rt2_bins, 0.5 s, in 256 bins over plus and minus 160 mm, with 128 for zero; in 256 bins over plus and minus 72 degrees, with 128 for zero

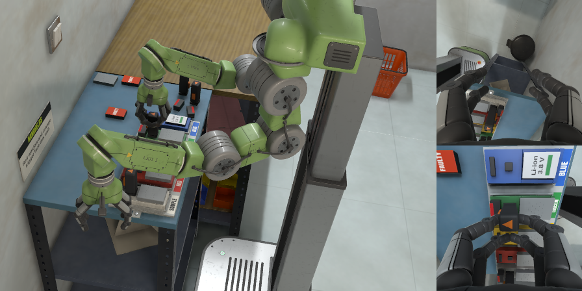R 429 -65 104, 3 -2 -100, -100 -1 -3, 24, tips 19 -20 144, 18 20 144, -18 6 141, -18 -4 141. L 438 407 165, 1 0 -100, 96 27 1, 76, tips 18 46 146, 18 -46 147, -18 -46 147, -18 46 147. Base. Camera 127 1242 1226, 5 -74 -67, -99 -14 9

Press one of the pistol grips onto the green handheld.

0 131 128 140 128 128 128 236 128 128 128 128 129 128 128 127 128 128 129 127 129 128 128 128 128 128 100 128 128 128 128 128 128 128 128 128 128 128 128 128 128 128
